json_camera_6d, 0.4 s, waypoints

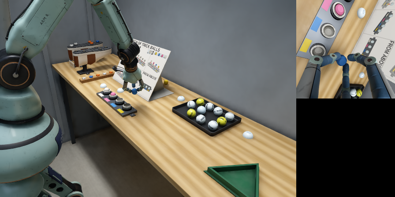R -72 -54 1151, 4 57 82, 78 -53 33, 23, tips 0 -23 146, 12 7 144, -18 11 146. Base. Camera 585, 0 -89 -46
{"arm": {"position": [-0.072, -0.054, 1.151], "rotation": [-0.628, -0.624, 0.465, 0.777, -0.533, 0.334], "gripper": 0.023, "thumb": [0.000, -0.023, 0.146], "index": [0.012, 0.007, 0.144], "middle": [-0.018, 0.011, 0.146]}, "base": [0.000, 0.000, 0.000]}

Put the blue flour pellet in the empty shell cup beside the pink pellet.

{"arm": {"position": [-0.154, -0.044, 1.137], "rotation": [-0.440, -0.691, 0.573, 0.897, -0.362, 0.252], "gripper": 0.008, "thumb": [0.000, -0.018, 0.144], "index": [0.012, 0.007, 0.144], "middle": [-0.015, 0.005, 0.144]}, "base": [0.000, 0.000, 0.000]}
